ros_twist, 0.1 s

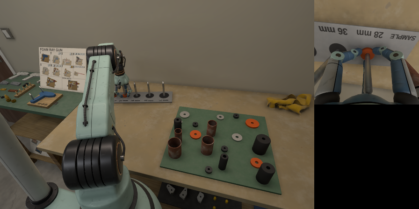R 608 281 27, 1 0 -100, 22 97 0, 31, tips 0 -21 146, 22 13 146, -21 12 147. Base. Camera -204 -253 664, 73 29 -62, 30 -95 -9

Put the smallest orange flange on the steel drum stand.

twist: {linear: {x: 0.000, y: 0.000, z: 0.010}, angular: {x: 0.00, y: 0.00, z: 0.00}}
gripper: {position: 0.030}
thumb: {thumb_x: 0.000, thumb_y: -0.021, thumb_z: 0.001}
index: {index_x: 0.020, index_y: 0.010, index_z: 0.005}
middle: {middle_x: -0.025, middle_y: 0.010, middle_z: 0.005}
cmd_vel: {linear: {x: 0.000, y: 0.000}, angular: {z: 0.00}}
